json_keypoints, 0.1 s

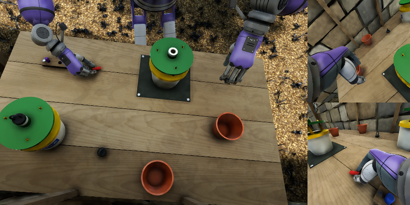R 311 -367 17, -11 63 -77, 99 17 0, 7, tips 15 30 124, 15 61 126, 7 43 74, -10 40 66. L 519 89 241, 0 0 -100, -90 44 0, 44, tips 15 -17 124, 21 -76 125, 4 -76 125, -12 -77 122. Base. Camera 781 -251 751, -34 15 -93, 19 98 9
{"right": {"points": [323.9, -443.4, 108.8, 297.3, -369.7, 17.0, 324.1, -365.1, 16.9], "thumb": [15.1, 30.2, 124.2], "index": [15.4, 61.5, 125.5], "middle": [6.6, 43.4, 73.9], "ring": [-9.8, 40.4, 65.8]}, "left": {"points": [519.0, 89.8, 360.9, 490.8, 103.4, 240.7, 547.9, 75.4, 241.0], "thumb": [14.6, -17.2, 124.4], "index": [20.6, -75.9, 125.5], "middle": [4.5, -75.7, 125.2], "ring": [-12.4, -76.8, 121.8]}, "base": [0.0, 0.0, 0.000]}

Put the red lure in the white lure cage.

{"right": {"points": [323.6, -443.4, 106.2, 299.5, -369.4, 14.2, 321.5, -365.6, 14.2], "thumb": [15.1, 33.1, 124.2], "index": [16.2, 57.1, 125.6], "middle": [6.6, 43.4, 74.1], "ring": [-10.4, 40.5, 65.7]}, "left": {"points": [519.1, 89.8, 360.7, 490.8, 103.5, 240.6, 548.1, 75.3, 240.8], "thumb": [14.6, -17.3, 124.4], "middle": [4.5, -75.8, 125.2], "ring": [-12.3, -76.4, 121.8]}, "base": [-0.1, -0.1, 0.000]}
